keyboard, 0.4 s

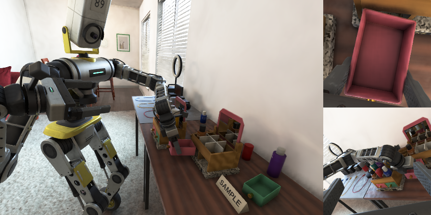R -180 122 425, 68 10 72, 64 39 -66, 110. L 91 405 625, 36 93 5, 13 0 -99, 72. Base. Camera 473, 2 33 94, 100 -5 0

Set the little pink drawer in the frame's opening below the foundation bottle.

L> f12 x7
